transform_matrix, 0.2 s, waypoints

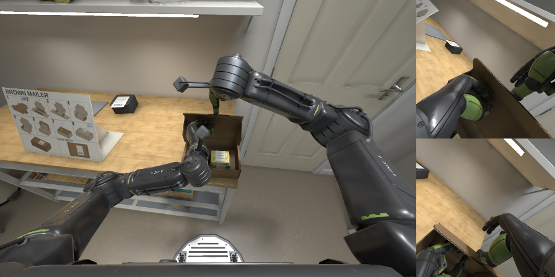R 516 -25 1136, 24 0 -97, 97 3 24, 46, tips 14 19 124, 23 80 125, 7 80 125, -10 40 66, -22 39 59. L 497 -6 1064, 76 -59 -25, -61 -79 1, 7, tips 15 -34 125, 22 -53 123, 6 -60 125, -10 -40 66, -22 -39 59. Base. Head 0 48. Camera 102 0 1424, 67 0 -74, 0 -100 0
right matrix: -0.031 0.971 0.236 0.516 0.999 0.032 -0.002 -0.025 -0.009 0.236 -0.972 1.136; gripper: 0.046; thumb: 0.014 0.019 0.124; index: 0.023 0.080 0.125; middle: 0.007 0.080 0.125; ring: -0.010 0.040 0.066; little: -0.022 0.039 0.059
left matrix: 0.205 -0.612 0.764 0.497 -0.150 -0.791 -0.594 -0.006 0.967 0.007 -0.254 1.064; gripper: 0.007; thumb: 0.015 -0.034 0.125; index: 0.022 -0.053 0.123; middle: 0.006 -0.060 0.125; ring: -0.010 -0.040 0.066; little: -0.022 -0.039 0.059
base: 0.000 0.000 0.000
head: -0.002 0.837

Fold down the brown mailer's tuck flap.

right matrix: -0.032 0.994 0.107 0.505 0.999 0.034 -0.010 -0.023 -0.014 0.106 -0.994 1.119; gripper: 0.055; thumb: 0.015 0.010 0.125; index: 0.023 0.081 0.125; little: -0.021 0.039 0.059
left matrix: 0.204 -0.611 0.765 0.499 -0.150 -0.792 -0.592 -0.006 0.968 0.006 -0.253 1.065; gripper: 0.013; index: 0.024 -0.064 0.126; little: -0.021 -0.039 0.060
